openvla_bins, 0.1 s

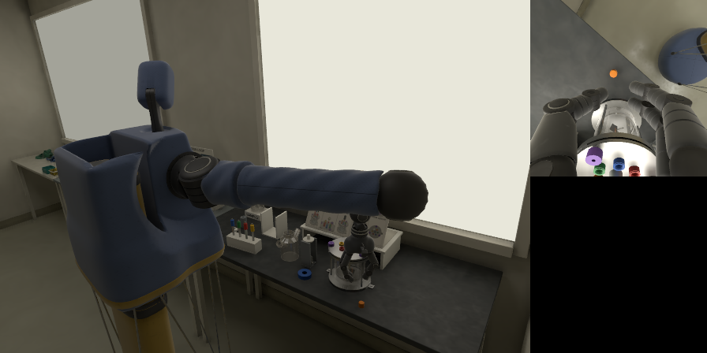R 359 381 1322, 6 95 32, -100 3 9, 34, tips 0 -29 177, 15 27 178, -15 28 178. Base. Camera 954, -6 -94 -33

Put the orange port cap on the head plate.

132 137 129 127 109 122 57 128 128 128 128 128 128 128 128 128 128 128 128
